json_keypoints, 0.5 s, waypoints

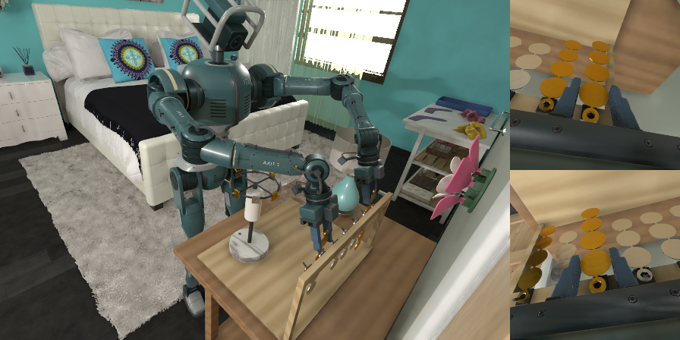R 657 -66 228, 34 4 -94, -11 99 0, 41. L 619 233 231, 34 4 -94, -11 99 0, 41. Base. Camera 923 -577 750, -64 58 -51, 63 77 9
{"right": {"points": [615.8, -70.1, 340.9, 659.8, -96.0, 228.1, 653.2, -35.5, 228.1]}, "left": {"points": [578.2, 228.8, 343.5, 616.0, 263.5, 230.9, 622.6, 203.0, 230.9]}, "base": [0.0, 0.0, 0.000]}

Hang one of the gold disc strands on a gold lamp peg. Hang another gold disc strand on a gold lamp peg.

{"right": {"points": [555.9, -185.9, 365.7, 604.4, -181.8, 252.6, 570.7, -138.3, 253.1]}, "left": {"points": [497.8, 172.9, 365.4, 547.2, 179.5, 252.8, 523.6, 129.8, 253.0]}, "base": [-0.1, -0.1, 0.000]}
